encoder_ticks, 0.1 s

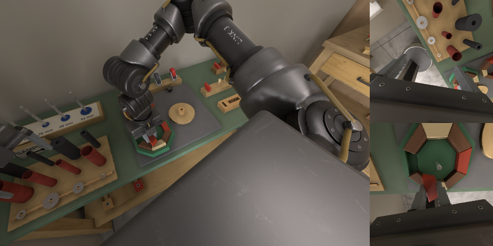R joints 105 15 -116 123 -64 1 15, 413 -124 961, 0 0 -100, 0 -100 0, 24. L joints 125 26 -112 123 -68 23 -138, 440 180 1110, 0 0 -100, 61 -80 0, 110. Torso joints 778. Camera 106 -45 1463, 45 -37 -82, -64 -77 0
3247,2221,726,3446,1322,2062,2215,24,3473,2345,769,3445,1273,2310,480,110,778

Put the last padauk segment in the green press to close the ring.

3229,2177,736,3320,1318,2098,2243,0,3473,2345,769,3444,1273,2311,479,110,778
